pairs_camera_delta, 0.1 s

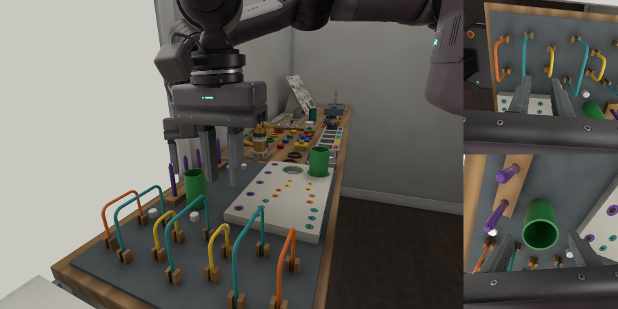R -91 31 570, 7 98 20, 100 -8 4, 72. L -11 27 328, 5 94 33, -89 -10 43, 26. Base. Camera 327, -5 -94 -33

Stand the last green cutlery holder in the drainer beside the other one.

R: position x=+0 y=+14 z=+4 rotation rx=+0.2 ry=-0.1 rz=+0.3 grip=-25 | L: position x=+0 y=+0 z=+0 | base forward=+0 left=+0 turn_left=+0.0
